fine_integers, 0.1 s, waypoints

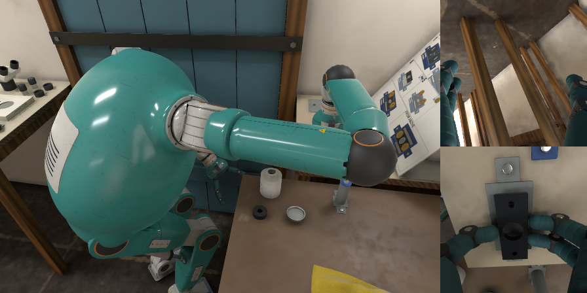R 447 -297 769, 1 1 -100, 72 -70 0, 31, tips 0 -25 129, 12 24 130, -12 23 130. L 310 -29 458, 32 -62 -72, 92 2 40, 126, tips 0 75 145, 12 -74 147, -12 -74 147. Base. Camera -152 -727 1353, 39 67 -63, 84 -53 -5
44733,-29718,76941,-28924,-12177,-235,3134,0,-2500,12918,1152,2371,13022,-1151,2317,13029,30978,-2920,45750,17908,15770,-2318,12610,0,7511,14546,1151,-7404,14656,-1152,-7405,14655,0,0,0

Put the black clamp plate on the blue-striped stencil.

44738,-29727,76945,-28880,-12155,-161,2663,0,-2336,12913,1151,2002,13022,-1152,1936,13025,30976,-2919,45748,17901,15685,-2252,12610,0,7516,14544,1152,-7410,14652,-1152,-7410,14652,6,-2,-1
